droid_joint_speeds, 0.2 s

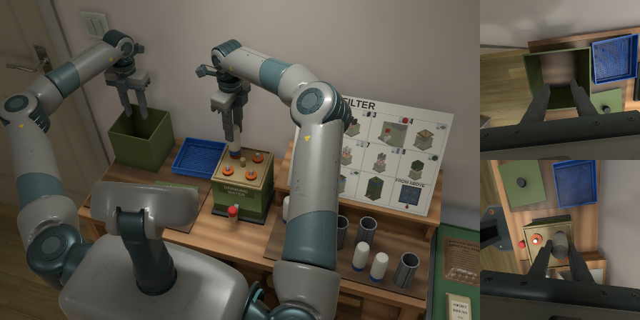R joints 116 -5 -114 65 -55 80 162, 651 107 256, 0 0 -100, 98 -20 0, 35. L joints 99 51 -94 71 -86 94 -156, 696 468 198, 0 0 -100, 6 -100 0, 46. Torso joints 747. Base. Camera -257 -295 1175, 64 27 -72, 35 -94 -4

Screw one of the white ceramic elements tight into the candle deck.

[-0.04, 0.02, 0.08, 0.01, -0.08, 0.04, -0.48, 0.61, 0.00, 0.00, 0.00, 0.01, 0.00, 0.00, 0.00, 0.64, 0.000, 0.000, 0.000, 0.00]
